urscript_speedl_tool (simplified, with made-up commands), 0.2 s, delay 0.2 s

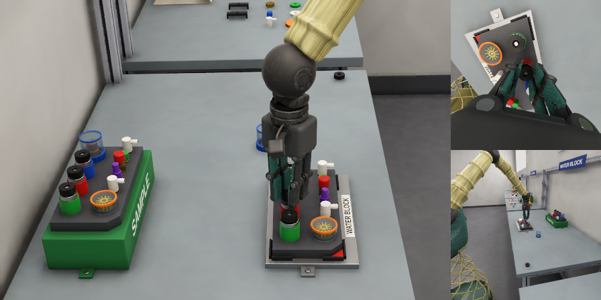R 73 731 1055, -1 100 0, -79 0 61, 24. Camera 1684, -3 52 85, 100 5 0

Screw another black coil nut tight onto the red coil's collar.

speedl(in_tool([0.002, -0.003, -0.005, -0.01, 0.00, -2.08]), a=5)
rq_move(167)
